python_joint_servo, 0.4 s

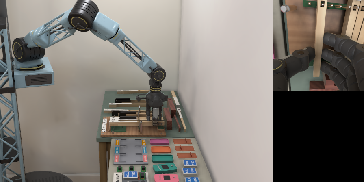R joints 61 61 41 93 -44 45 -77, 662 -378 65, 2 9 -100, 28 96 9, 6, tips 0 -16 175, 30 14 178, 0 13 178, -30 12 178. Torso joints 581. Camera 5 -2009 833, 30 90 -32, 95 -32 0
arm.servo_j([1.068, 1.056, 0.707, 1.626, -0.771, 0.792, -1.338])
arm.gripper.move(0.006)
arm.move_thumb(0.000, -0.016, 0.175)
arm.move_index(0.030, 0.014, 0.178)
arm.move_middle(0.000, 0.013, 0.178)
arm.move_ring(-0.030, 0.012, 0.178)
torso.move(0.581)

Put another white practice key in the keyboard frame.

arm.servo_j([1.061, 1.068, 0.698, 1.621, -0.777, 0.782, -1.336])
arm.gripper.move(0.000)
arm.move_thumb(0.000, 0.011, 0.161)
arm.move_index(0.030, -0.002, 0.171)
arm.move_middle(0.000, -0.001, 0.172)
arm.move_ring(-0.030, -0.004, 0.170)
